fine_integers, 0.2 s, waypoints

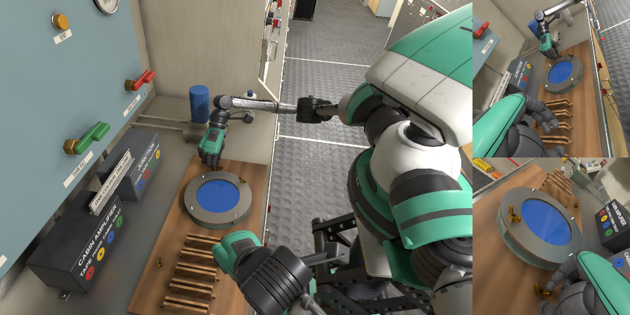R 512 -209 26, 0 0 -100, 20 98 0, 7, tips 15 31 124, 15 63 126, 6 44 74, -10 40 66, -22 39 59. L 364 254 220, 0 0 -100, -46 89 0, 25, tips 15 -27 124, 23 -67 126, 6 -68 125, -10 -40 66, -22 -39 59. Base. Camera 366 493 722, 8 -73 -68, -99 -14 4
51214,-20934,2641,3160,31253,-72,721,1513,3085,12450,1539,6257,12553,614,4356,7422,-1021,4001,6611,-2164,3863,5942,36415,25402,21985,7494,-30483,-11,2537,1510,-2688,12390,2318,-6678,12554,619,-6771,12547,-1000,-3995,6575,-2156,-3897,5930,0,0,0

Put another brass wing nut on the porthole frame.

51187,-20907,2666,3151,31260,-75,562,1514,3327,12451,1580,6003,12550,605,4314,7383,-1026,3991,6603,-2113,3883,5889,36407,25423,21979,7495,-30482,-10,2528,1519,-2681,12390,2358,-6700,12529,618,-6783,12533,-1010,-4079,6513,-2134,-3896,5941,0,7,0
